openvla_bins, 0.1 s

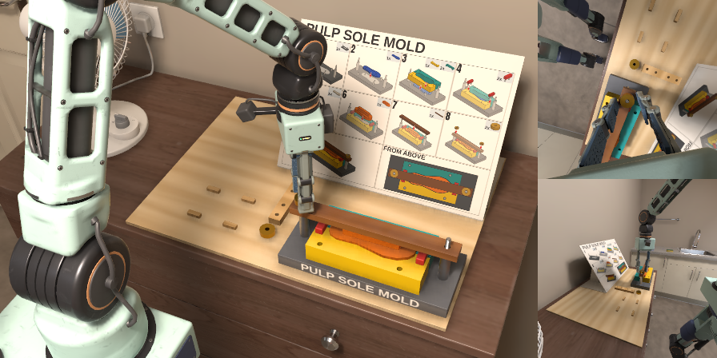R 57 21 1103, 7 74 67, -15 -65 74, 41. Base. Camera 896, -8 -74 -67

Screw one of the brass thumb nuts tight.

128 128 128 126 115 117 76 128 128 128
